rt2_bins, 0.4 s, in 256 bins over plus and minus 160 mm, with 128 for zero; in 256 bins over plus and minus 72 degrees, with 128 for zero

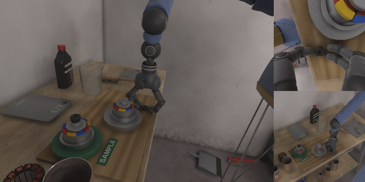R 601 -39 18, 0 1 -100, 98 -19 0, 39, tips 0 -30 159, 15 32 160, -15 32 160. Camera 494 572 399, 21 -88 -43, -96 -27 7

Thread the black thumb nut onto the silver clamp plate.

0 128 127 127 128 128 128 206 128 128 128 128 124 128 128 124 128
